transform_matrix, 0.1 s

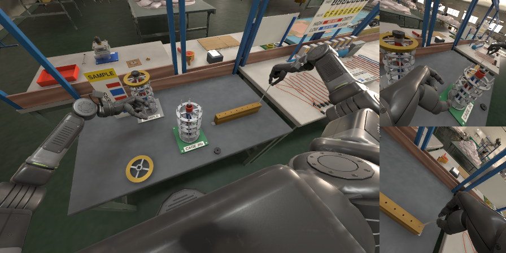R 470 -682 242, 5 0 -100, 99 9 5, 0, tips 15 36 124, 17 52 125, 6 44 72, -10 40 64, -21 40 58. L 499 14 242, -41 -71 -58, -87 50 0, 29, tips 15 -16 125, 15 -76 125, 6 -44 74, -10 -40 66, -21 -39 60. Base. Head -21 54. Camera 65 -29 685, 53 -21 -82, -36 -93 0
right matrix: -0.092 0.994 0.052 0.470 0.996 0.092 0.004 -0.682 -0.001 0.052 -0.999 0.242; gripper: 0.000; thumb: 0.015 0.036 0.124; index: 0.017 0.052 0.125; middle: 0.006 0.044 0.072; ring: -0.010 0.040 0.064; little: -0.021 0.040 0.058
left matrix: -0.285 -0.868 -0.407 0.499 -0.501 0.497 -0.708 0.014 0.817 0.002 -0.577 0.242; gripper: 0.029; thumb: 0.015 -0.016 0.125; index: 0.015 -0.076 0.125; middle: 0.006 -0.044 0.074; ring: -0.010 -0.040 0.066; little: -0.021 -0.039 0.060
base: 0.000 0.000 0.000
head: -0.367 0.949

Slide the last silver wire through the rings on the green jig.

right thumb: 0.016 0.042 0.122; index: 0.017 0.046 0.123; middle: 0.006 0.044 0.069; ring: -0.010 0.040 0.061; little: -0.021 0.039 0.056
left ring: -0.010 -0.040 0.065
